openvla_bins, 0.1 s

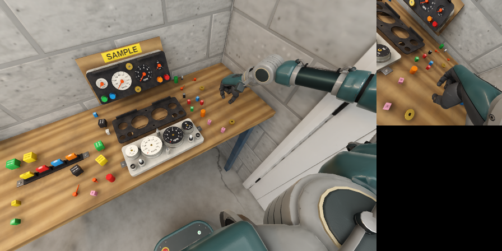R 163 -114 700, 0 58 82, -64 -63 44, 11, tips 15 28 124, 15 65 125, 6 43 74, -10 40 66, -21 39 60. Base. Camera 598, 0 -57 -82

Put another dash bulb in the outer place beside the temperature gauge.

139 118 138 129 131 134 32 128 128 128 128 128 128 128 128 128 128 128 128 128 128 128 128 128 128
